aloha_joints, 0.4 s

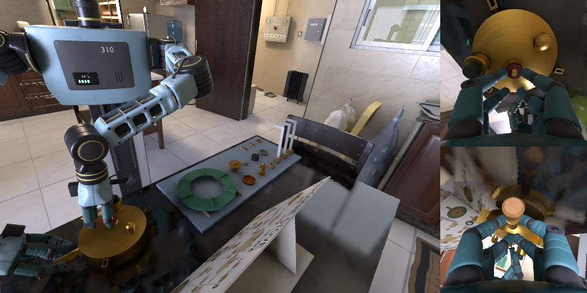R joints 45 42 -66 70 -63 62 -27, 494 -131 818, -5 78 -63, -88 -33 -34, 15, tips 19 -16 130, 19 14 130, -19 5 131, -19 -5 131. L joints 87 8 -108 79 -88 66 71, 461 -41 866, -1 -9 -100, 100 0 -1, 20, tips 19 19 131, 19 -17 131, -19 -14 129, -19 13 129. Torso joints 720. Base. Camera 892 78 1302, -78 37 -51, 40 92 5
[1.516, 0.134, -1.889, 1.384, -1.529, 1.152, 1.247, 0.18, 0.019, 0.019, 0.131, 0.019, -0.017, 0.131, -0.019, -0.014, 0.129, -0.019, 0.013, 0.129, 0.793, 0.740, -1.147, 1.230, -1.098, 1.088, -0.471, 0.13, 0.019, -0.016, 0.130, 0.019, 0.014, 0.130, -0.019, 0.005, 0.131, -0.019, -0.005, 0.131, 0.720, 0.000, 0.000, 0.000]

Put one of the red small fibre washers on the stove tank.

[1.517, 0.135, -1.889, 1.388, -1.530, 1.151, 1.249, 0.16, 0.019, 0.019, 0.131, 0.019, -0.017, 0.131, -0.019, -0.014, 0.129, -0.019, 0.014, 0.129, 0.794, 0.739, -1.147, 1.229, -1.098, 1.089, -0.471, 0.00, 0.018, -0.004, 0.125, 0.021, -0.007, 0.119, -0.019, -0.017, 0.119, -0.019, 0.017, 0.119, 0.720, 0.000, 0.000, 0.000]
